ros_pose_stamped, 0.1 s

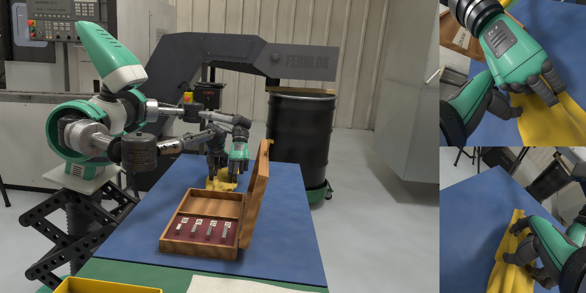R 487 30 866, 0 0 -100, -3 100 0, 50, tips 15 14 124, 24 79 125, 7 79 125, -10 40 66, -21 40 60. L 568 33 865, 1 0 -100, -3 100 0, 51, tips 15 -13 124, 23 -79 125, 6 -79 125, -10 -40 66, -21 -39 60. Base. Camera 668 -1249 1344, -12 96 -27, 99 14 5
right_pose: {position: {x: 0.4868, y: 0.0303, z: 0.8662}, orientation: {x: 0.015, y: -1.000, z: 0.000, w: 0.000}}
right_gripper: {position: 0.0499}
right_thumb: {thumb_x: 0.0150, thumb_y: 0.0142, thumb_z: 0.1244}
right_index: {index_x: 0.0237, index_y: 0.0794, index_z: 0.1255}
right_middle: {middle_x: 0.0066, middle_y: 0.0788, middle_z: 0.1251}
right_ring: {ring_x: -0.0101, ring_y: 0.0402, ring_z: 0.0663}
right_little: {little_x: -0.0215, little_y: 0.0395, little_z: 0.0597}
left_pose: {position: {x: 0.5676, y: 0.0332, z: 0.8651}, orientation: {x: -0.013, y: 1.000, z: -0.002, w: 0.004}}
left_gripper: {position: 0.0507}
left_thumb: {thumb_x: 0.0149, thumb_y: -0.0135, thumb_z: 0.1243}
left_index: {index_x: 0.0234, index_y: -0.0792, index_z: 0.1251}
left_middle: {middle_x: 0.0061, middle_y: -0.0791, middle_z: 0.1249}
left_ring: {ring_x: -0.0101, ring_y: -0.0401, ring_z: 0.0664}
left_little: {little_x: -0.0211, little_y: -0.0393, little_z: 0.0596}
base: {forward: 0.0000, left: 0.0000, turn_left: 0.000}

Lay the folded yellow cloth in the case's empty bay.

right_pose: {position: {x: 0.4870, y: 0.0302, z: 0.8628}, orientation: {x: 0.015, y: -1.000, z: 0.002, w: 0.002}}
right_gripper: {position: 0.0419}
right_thumb: {thumb_x: 0.0150, thumb_y: 0.0192, thumb_z: 0.1244}
right_index: {index_x: 0.0237, index_y: 0.0743, index_z: 0.1255}
right_middle: {middle_x: 0.0066, middle_y: 0.0738, middle_z: 0.1251}
right_ring: {ring_x: -0.0102, ring_y: 0.0402, ring_z: 0.0657}
right_little: {little_x: -0.0213, little_y: 0.0395, little_z: 0.0598}
left_pose: {position: {x: 0.5680, y: 0.0342, z: 0.8617}, orientation: {x: -0.012, y: 1.000, z: -0.001, w: 0.002}}
left_gripper: {position: 0.0432}
left_thumb: {thumb_x: 0.0149, thumb_y: -0.0185, thumb_z: 0.1243}
left_index: {index_x: 0.0235, index_y: -0.0742, index_z: 0.1251}
left_middle: {middle_x: 0.0061, middle_y: -0.0751, middle_z: 0.1249}
left_ring: {ring_x: -0.0102, ring_y: -0.0403, ring_z: 0.0657}
left_little: {little_x: -0.0208, little_y: -0.0393, little_z: 0.0598}
base: {forward: 0.0000, left: 0.0001, turn_left: 0.000}
